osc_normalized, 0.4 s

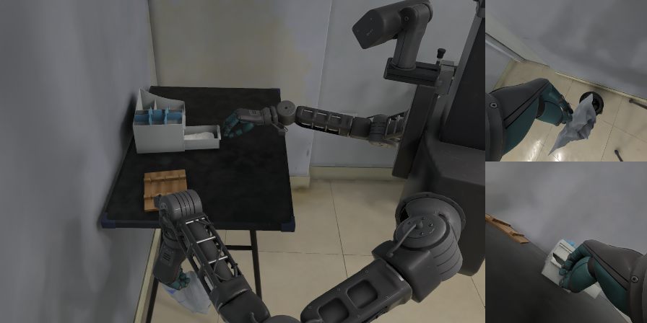R 689 -360 817, 63 28 -72, 63 36 69, 5, tips 15 37 125, 24 57 126, 6 56 125, -10 40 66. L 551 304 854, -11 -41 -91, -23 -88 42, 0, tips 16 -45 125, 23 -55 127, 4 -44 123, -12 -47 122. Base. Camera 175 897 1737, 27 -74 -61, -94 -35 2

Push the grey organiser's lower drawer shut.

[0.062, 0.029, 0.003, 0.000, 0.000, 0.000, 0.90, 0.000, 0.000, 0.000, 0.000, 0.000, 0.000, 0.000, 0.000, 0.000, 0.000, 0.000, 0.000, 0.000, 0.000, 0.000, 0.000, 0.000, 0.000, 1.00, 0.000, 0.000, 0.000, 0.000, 0.000, 0.000, 0.000, 0.000, 0.000, 0.000, 0.000, 0.000, 0.000, 0.000, 0.000]
